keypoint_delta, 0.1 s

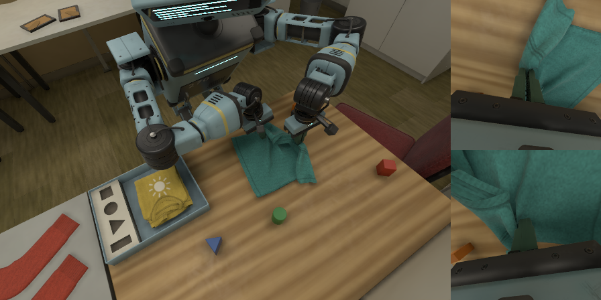R 99 682 523, 30 96 -2, -87 26 -43, 0. L 210 618 452, 6 100 4, -89 8 -46, 4. Base. Camera 1456, -5 83 56, 100 6 0

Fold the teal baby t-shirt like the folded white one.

R499500500 L500500500495500498503499502 B500522500
